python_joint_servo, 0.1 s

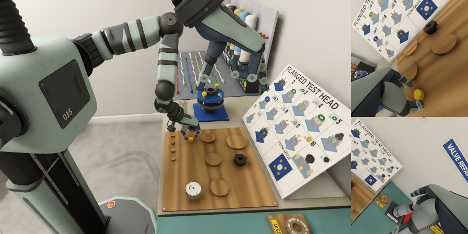R joints 150 21 64 95 71 -20 -18, 509 -105 427, -1 0 -100, 100 1 -1, 61, tips 13 -11 103, 13 89 104, 5 37 62, -9 34 56. L joints 104 24 38 126 64 46 33, 420 213 26, 0 0 -100, -92 -39 0, 21, tips 13 -16 104, 13 -62 105, 5 -36 62, -8 -33 56. Torso joints 738. Base. Camera 464 -390 573, -14 79 -59, 99 13 -6
right.servo_j([2.611, 0.368, 1.125, 1.654, 1.245, -0.345, -0.317])
right.gripper.move(0.061)
right.move_thumb(0.013, -0.011, 0.103)
right.move_index(0.013, 0.089, 0.104)
right.move_middle(0.005, 0.037, 0.062)
right.move_ring(-0.009, 0.034, 0.056)
left.servo_j([1.822, 0.423, 0.671, 2.192, 1.117, 0.806, 0.574])
left.gripper.move(0.021)
left.move_thumb(0.013, -0.016, 0.104)
left.move_index(0.013, -0.062, 0.105)
left.move_middle(0.005, -0.036, 0.062)
left.move_ring(-0.008, -0.033, 0.056)
torso.move(0.738)
base.move(0.000, 0.000, 0.000)

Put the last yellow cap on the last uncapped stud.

right.move_index(0.013, 0.088, 0.104)
right.move_ring(-0.008, 0.034, 0.056)
left.servo_j([1.788, 0.417, 0.661, 2.163, 1.090, 0.828, 0.554])
left.gripper.move(0.020)
left.move_middle(0.005, -0.036, 0.063)
